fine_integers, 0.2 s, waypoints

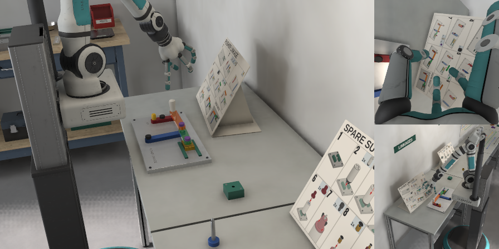R 450 227 219, 50 28 -82, 73 -65 22, 60, tips 0 -38 146, 113 -37 129, 22 31 147, -22 31 146, -113 -37 129. Base. Camera 20 -1519 803, 21 88 -42, 96 -27 -7
45003,22691,21882,-26621,-12938,-9381,6028,0,-3820,14638,11251,-3675,12941,2226,3073,14659,-2246,3100,14628,-11267,-3656,12937,0,0,0

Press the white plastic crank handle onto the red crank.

done
